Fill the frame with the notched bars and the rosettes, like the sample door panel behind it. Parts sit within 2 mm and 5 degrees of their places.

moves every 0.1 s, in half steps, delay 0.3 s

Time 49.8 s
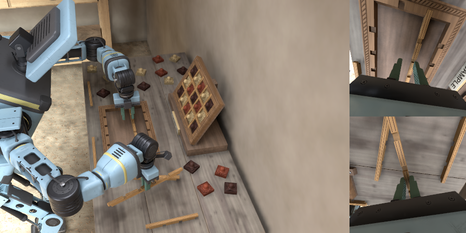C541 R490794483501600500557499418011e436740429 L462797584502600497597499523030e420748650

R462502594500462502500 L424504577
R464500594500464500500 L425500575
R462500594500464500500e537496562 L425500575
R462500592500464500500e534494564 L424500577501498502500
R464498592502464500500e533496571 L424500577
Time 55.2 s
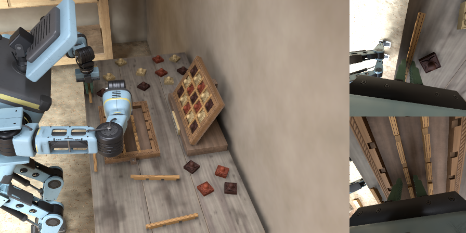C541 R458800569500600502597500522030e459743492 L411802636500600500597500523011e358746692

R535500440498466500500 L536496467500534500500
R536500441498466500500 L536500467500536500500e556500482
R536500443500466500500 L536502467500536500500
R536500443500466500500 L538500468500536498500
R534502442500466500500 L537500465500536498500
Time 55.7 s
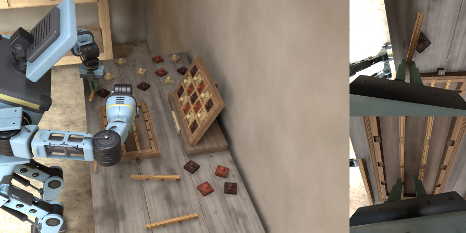C541 R466796555500600501587500550030e459742478 L419795629500600500600500493011e372746689

R534500442498466500500e490492456 L537500465500534500500
R536500441498466500500e488492456 L536500467500534500500
R536500441500466500500e486496456 L536500469500536500500
R534500442500466502500 L536500467500536500500
R536500443500466500500 L537500465500536500500
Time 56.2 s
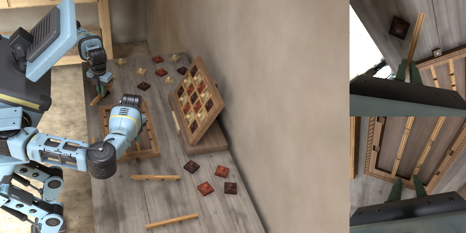C541 R476796539500600501566500575030e456741465 L430795619500600500591500459011e387747683

R536500443500466500500 L538500468500534498500
R534502442498466500500 L536500467500534498500
R534500442498466500500 L536500467500536500500
R536502443500466500500 L536500467498536500500
R536502443500466500500 L536502467498536500500
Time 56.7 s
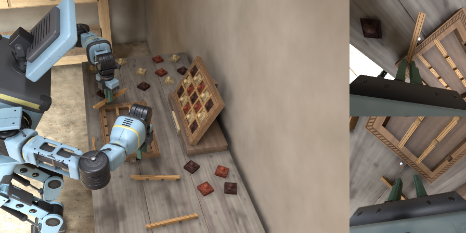C541 R486796522500600501539499592030e452741453 L440795610500600500572500431011e399747675

R530506450500468500500 L536502467500534500500
R523508462500476500500 L536504467500534500500e533492465
R516508477500484500500 L534508469500534498500
L528514476500530498500
L518520484500522500500
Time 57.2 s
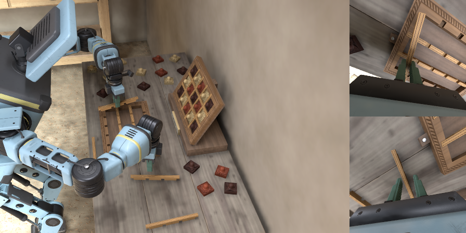C541 R495797507500600500508500600030e449741446 L450795601500600500545500411011e409747665

L508526494
R500500500 L502522499
L500510500
hold
hold
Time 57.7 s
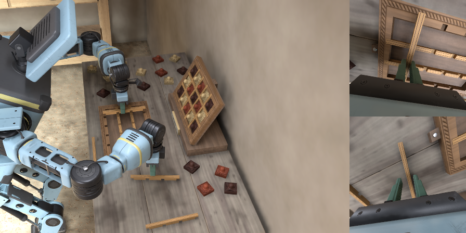C541 R497798504500600500501500600030e448742445 L457799596500600500523500403011e414748659

R501512502 L500504500
R501526502 L500510498
R502536500 L500514498
R502540500499500498500 L500514498
R500538500 L500514500
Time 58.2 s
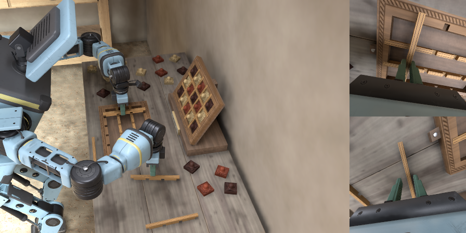C541 R497799504500600500501500600030e448742445 L457801596500600500523500403011e414749659

R500530500e501502502 L498514500
R500516500 L500512500
L500512500
L498514500
L500512500
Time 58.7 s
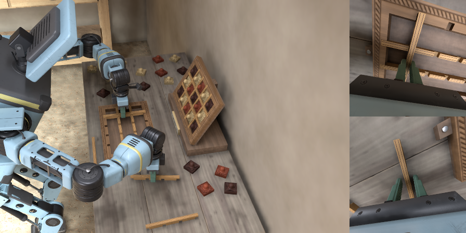C541 R497809504501600499501501600030e448745446 L457805595500600500523500403011e414751659

hold
L500506500
hold
hold
R500500500500500500470 L500506500500500500519
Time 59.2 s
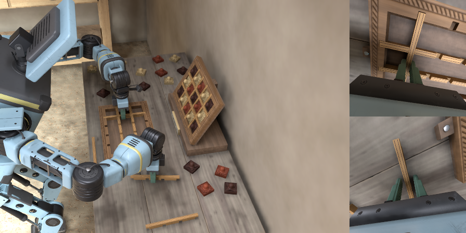C541 R497809504501600499501501600030e448745446 L457807595500600500523500403011e414752659

hold
hold
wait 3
R500490500 L500482500
R500470500 L500450500
R494446507 L491440514500494500506
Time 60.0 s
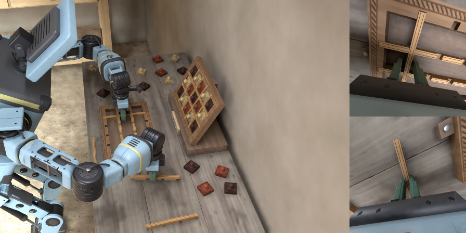C541 R497809504501600499501501600011e448745446 L457808595500600500523500403030e414753659

R484432523500496500500 L475458537500488500500
R471440545500494502500 L462478559500482500500
R458468564500492502500 L454492573500478500500
R452490575500490500500 L450498581500476500500
R449498578500488500500 L448500582500476500500
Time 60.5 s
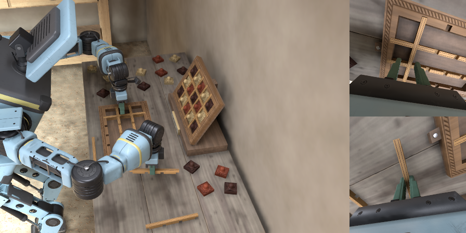C541 R496799506501600500499500600011e449741446 L454798599500600500528500404036e411748663

R447500578500488502500 L448500580500476500500
R447500578501490502500 L448500580500474500500e413488556
R449500578502490500500 L448502580500474502500
R449502578500490500500e518496562 L448502580500476502500
R452508573500490500500e515498557 L454506572500480500500
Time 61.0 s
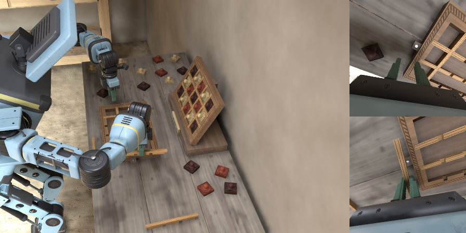C541 R483794526500600499490501599011e453740456 L440797621501600500548499413036e392748680

R459516560502490500500 L464510555500484500500
R472526539 L478510532500488502500
R490528516500498500500 L493504513
R499522504 L500500502502500500500
R500510500
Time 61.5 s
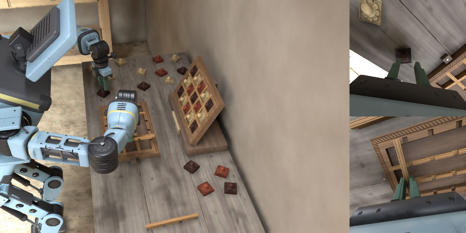C541 R469796547500600500480500598011e458741471 L427798641501600500566499425036e368745690

hold
hold
R500506500
R500514500
R500516500
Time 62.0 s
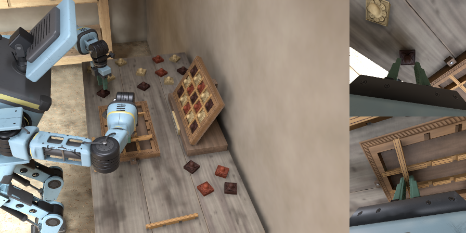C541 R468801549500600500479500598011e458743473 L426798642501600500567500426036e367745691

R500514500500498500500
R500514500
R500514500
R500512500
R500512500
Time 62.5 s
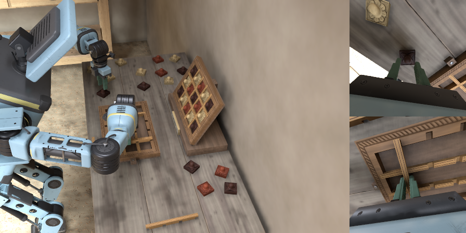C541 R468804549500600500479500598011e458745473 L426798642501600500567500426036e367745691

R500512500
R500510500
R500506500
hold
hold
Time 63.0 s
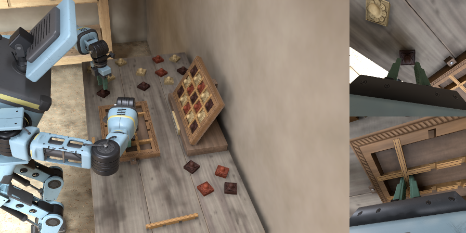C541 R468807549500600500479500598011e458747474 L426798642501600500567500426036e367745691

R500506500500500500519
hold
hold
hold
R500482500
R500448500
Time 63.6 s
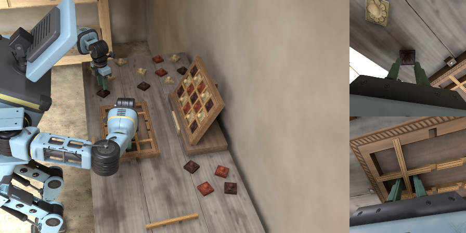C541 R468808549500600500479500598030e458747473 L426799642501600500567500426036e367745691

R496440499500508500500
R487462495500518500500
R481482492500528500500
R476492490500534502500
R474496490500536500500e498492491
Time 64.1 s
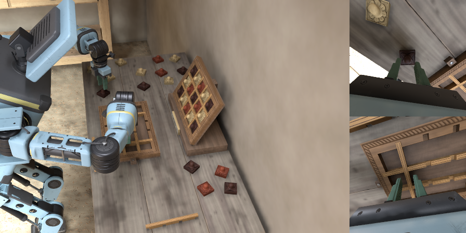C541 R467799549500600500483500599030e458743473 L426798642501600500567500426036e367745691

R472498489500536500500
R472498489500536500500
R472500489500536500500
R472500489500536500500
R472500489500536500500
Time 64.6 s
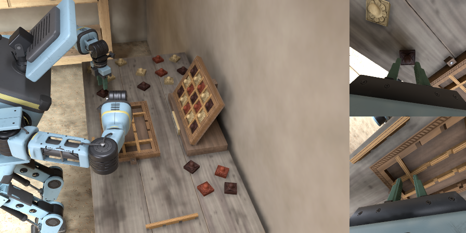C541 R460797546500600500516500599030e458741470 L426798642501600500567500426036e367745691

R472498489500536500500
R472500489500536500500
R472500489500536500500
R472500489500536500500
R472500489500536502500e498494491
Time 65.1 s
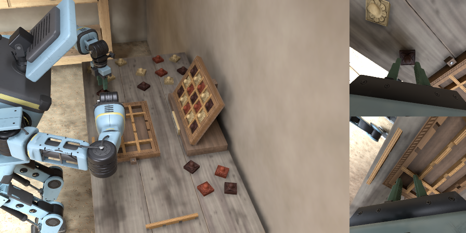C541 R452797543500600500548500588030e457742467 L426798642501600500567500426036e367745691

R472500489500536502500
R472500489500536500500
R472502489500536500500
R472502489500536500500
R472502489500536500500
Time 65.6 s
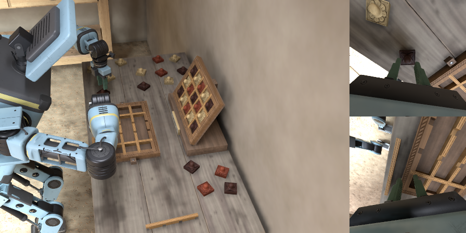C541 R444797540499600500575500566030e456741465 L426798642501600500567500426036e367745691

R472502489500536500500
R474504490500536500500
R477506493500532500500
R481508493500526500500
R489506495500516500500
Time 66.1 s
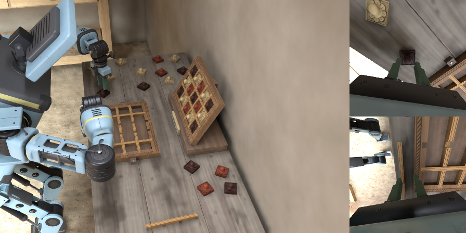C541 R436797537500600501593500536030e456742463 L426798642501600500567500426036e367745691

Re500494500
R498500500
hold
R500500500
R500508500
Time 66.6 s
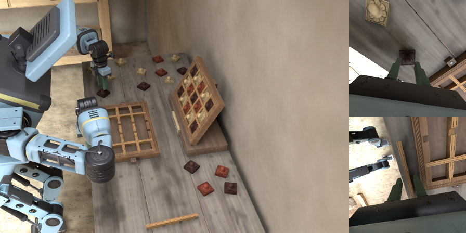C541 R433799536500600501598500520030e456743463 L426799642501600500567500426036e367745691

R498518500
R498530501
R498538501498500500500
R498538500
R500532500
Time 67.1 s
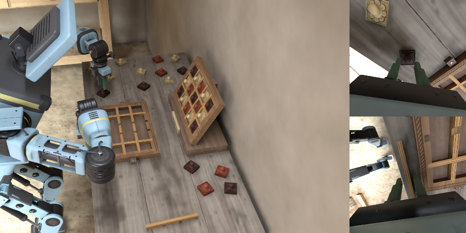C541 R433801536500600501598500520030e456744463 L426798642501600500567500426036e367745691

R500522500
R500510500
R500502500
hold
R500500500500502502470
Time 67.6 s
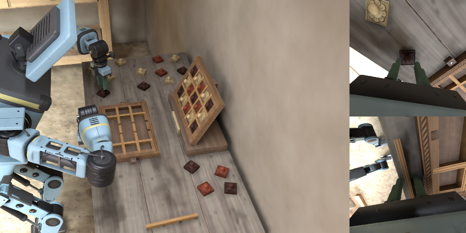C541 R432810536500600499598500520030e455749464 L426798642501600500567500426036e367745691

hold
R500500500500500500500
hold
hold
hold
hold
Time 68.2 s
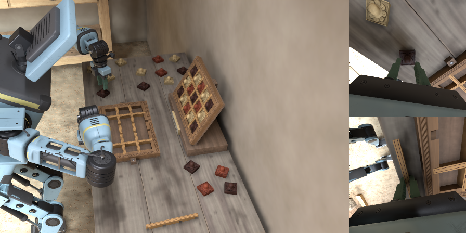C541 R433810536499600499598501520012e455750464 L426798642501600500567500426036e367745691

hold
R500476500
R502452500500496500500
R511442507500486500500
R517444514500474500500e506460512
R521460517500468500500e505468515
R522478520500466500500e504484517
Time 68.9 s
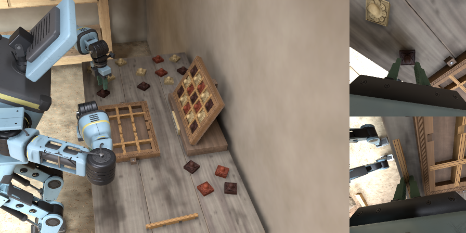C541 R433803536500600500597501523011e456747464 L426798642501600500567500426036e367745691

R524490520500466500500e503492513
R524496522500466500500
R525498524500464500500
R526502522500464500500
R526500522500466500500
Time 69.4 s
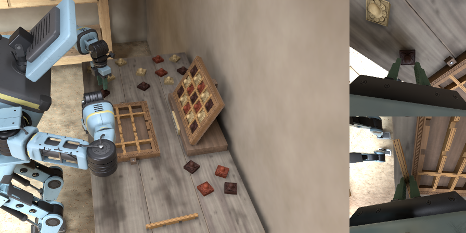C541 R439795542500600500586500551011e457740467 L426798642501600500567500426036e367745691

R526500522500466500500
R526500522502466499500
R526500522502466499500
R528500523500464500500
R525500524500464500500
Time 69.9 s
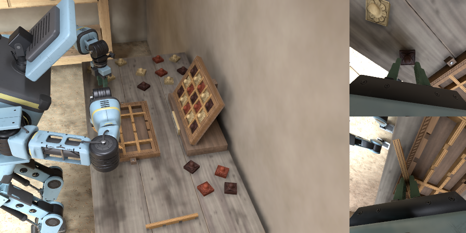C541 R446795548500600499564501577011e458740472 L426798642501600500567500426036e367745691

R525500524500466500500
R526500522500466500500
R526500522500464500500
R526500522500464500500
R526500522500466500500
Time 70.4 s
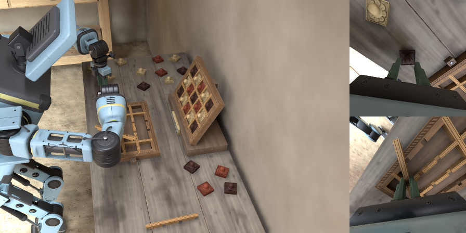C541 R453795554500600500535500594011e459741477 L426798642501600500567500426036e367745691

R526502522500466498500
R524504522502466499500
R524506522500466500500
R520510519500468500500
R515516514500472500500
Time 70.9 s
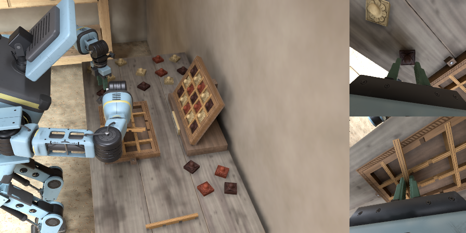C541 R460795560501600500502500600011e459741483 L426798642501600500567500426036e367745691

R508522508500484500500
R503524503
R500516500
hold
hold
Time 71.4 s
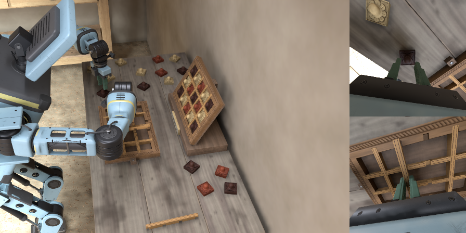C541 R465800564500600500479500598011e459743488 L426798642501600500567500426036e367745691

hold
R498506500
R498512500
R498514500
R500514500
R500514500
